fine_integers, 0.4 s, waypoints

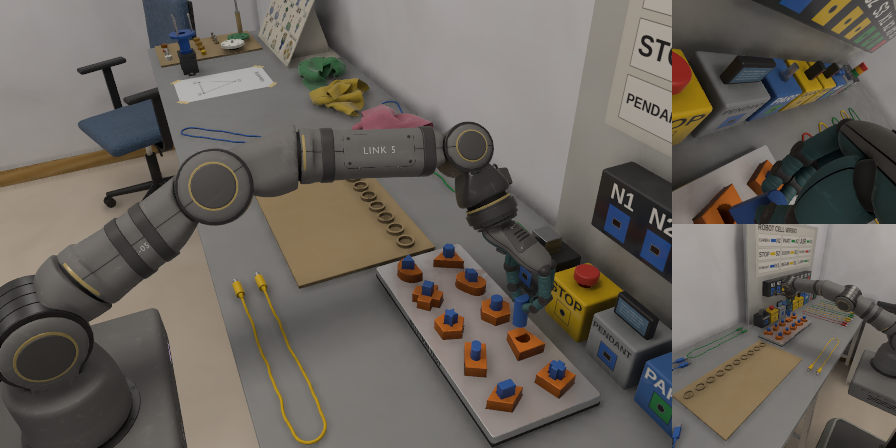R 649 -117 106, -1 -5 -100, 32 -95 4, 7, tips 13 29 104, 20 48 105, 5 49 105. Base. Camera 250 -577 635, 25 79 -56, 93 -35 -7
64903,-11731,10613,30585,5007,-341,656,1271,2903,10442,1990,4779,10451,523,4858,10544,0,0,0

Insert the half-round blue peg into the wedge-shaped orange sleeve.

64949,-12537,9866,30642,4127,-473,0,1276,3904,10139,1911,4414,10314,485,4168,10246,-1,-13,-1
